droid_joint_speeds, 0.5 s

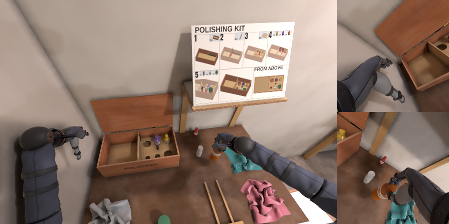R joints 3 55 -27 108 21 -53 48, 481 -348 155, 3 -1 -100, 99 -12 3, 19, tips 15 30 124, 24 64 125, 6 63 125, -10 42 57, -22 41 51. L joints 15 13 8 113 15 -93 -2, 528 306 279, 0 0 -100, -100 0 0, 96, tips 15 12 123, 21 -106 124, 4 -106 125, -13 -107 122, -28 -104 102. Torso joints 894. Base. Head -10 44. Camera 131 -14 809, 71 -12 -70, -17 -99 0

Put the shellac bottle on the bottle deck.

[-0.03, -0.11, -0.08, 0.58, -0.27, -0.49, 0.15, 0.96, 0.000, 0.000, 0.000, 0.000, 0.000, 0.000, 0.000, 0.000, 0.000, 0.000, 0.000, 0.000, 0.000, 0.000, 0.000, 0.00, 0.00, 0.00, 0.01, 0.00, -0.01, 0.00, 0.00, 0.000, 0.000, 0.000, 0.000, 0.000, 0.000, 0.000, 0.000, 0.000, 0.000, 0.000, 0.000, 0.000, 0.000, 0.000, -0.001, 0.000, 0.000, 0.000, 0.00, 0.00]
